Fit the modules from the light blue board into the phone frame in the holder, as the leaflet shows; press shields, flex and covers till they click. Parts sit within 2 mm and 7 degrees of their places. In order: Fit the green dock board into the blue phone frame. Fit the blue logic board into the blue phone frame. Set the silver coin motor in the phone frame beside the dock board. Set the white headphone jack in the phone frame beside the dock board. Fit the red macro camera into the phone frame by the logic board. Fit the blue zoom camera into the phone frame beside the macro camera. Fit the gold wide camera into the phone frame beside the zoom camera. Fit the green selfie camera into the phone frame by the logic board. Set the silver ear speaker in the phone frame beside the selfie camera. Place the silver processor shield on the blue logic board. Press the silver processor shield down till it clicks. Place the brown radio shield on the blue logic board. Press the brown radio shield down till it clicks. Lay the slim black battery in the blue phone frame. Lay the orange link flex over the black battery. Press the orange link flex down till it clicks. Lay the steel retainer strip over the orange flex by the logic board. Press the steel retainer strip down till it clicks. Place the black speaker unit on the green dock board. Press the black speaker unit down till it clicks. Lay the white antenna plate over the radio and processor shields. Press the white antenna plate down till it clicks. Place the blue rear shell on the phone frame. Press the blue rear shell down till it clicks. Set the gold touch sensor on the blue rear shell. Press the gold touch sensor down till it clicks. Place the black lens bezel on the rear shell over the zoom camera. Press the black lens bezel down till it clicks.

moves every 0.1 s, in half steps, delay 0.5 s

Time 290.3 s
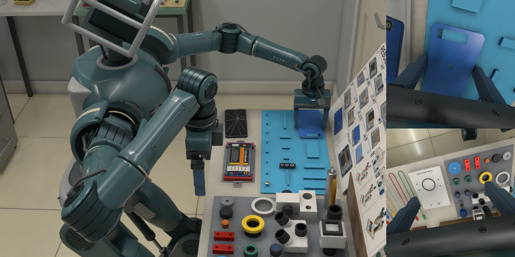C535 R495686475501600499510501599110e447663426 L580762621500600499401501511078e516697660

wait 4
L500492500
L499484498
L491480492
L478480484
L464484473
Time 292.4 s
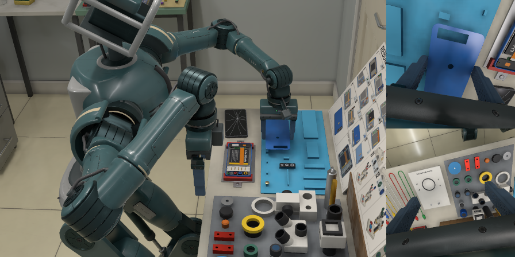C535 R495686475501600499510501599110e447663426 L549756598501600499400501510074e512696665

L443508459
L458510470
L472510479
L488506489
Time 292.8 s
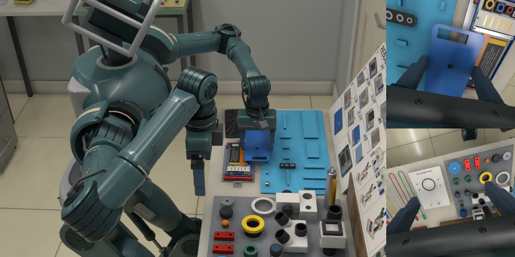C535 R495686475501600499510501599110e447663426 L531756585500600499400500510074e515699661

hold
L500500500
hold
hold
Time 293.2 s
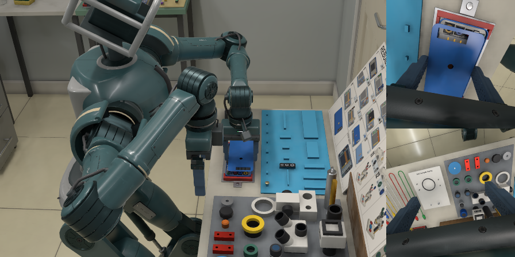C535 R495686475501600499510501599110e447663426 L520758577500600499400500510074e519702654

L500502500
L499504498
L499506498
L500504500
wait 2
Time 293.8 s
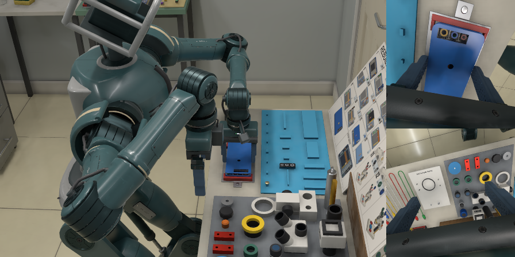C535 R495686475501600499510501599110e447663426 L519759576500600499400500510074e519703652

hold
L500498500
hold
L500498500
L500500500
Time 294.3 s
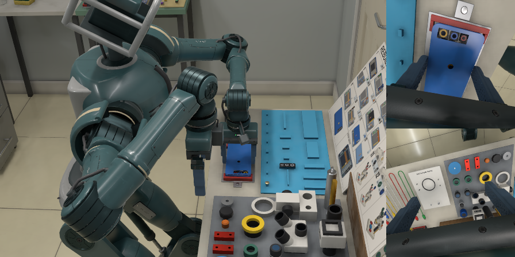C535 R495686475501600499510501599110e447663426 L519759576500600499400500510074e519704652

L500502500
L500504500
hold
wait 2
L500500500500502500505
